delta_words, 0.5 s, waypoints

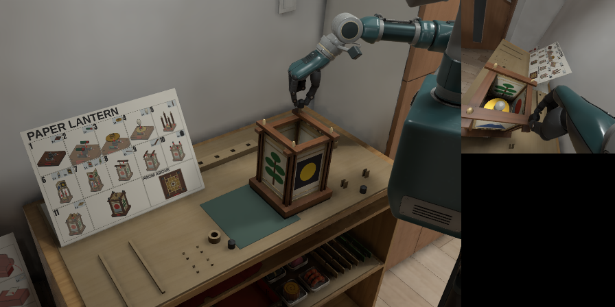R 194 617 1116, -3 100 -3, -98 -4 -21, 6, tips 15 32 124, 16 60 126, 6 45 63, -10 43 56, -22 41 51. Base. Camera 881, 0 58 82, 100 0 0

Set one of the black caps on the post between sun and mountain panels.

R down 11 close 6t501517494i503483494m500500500r500500500l500500500 B500500500
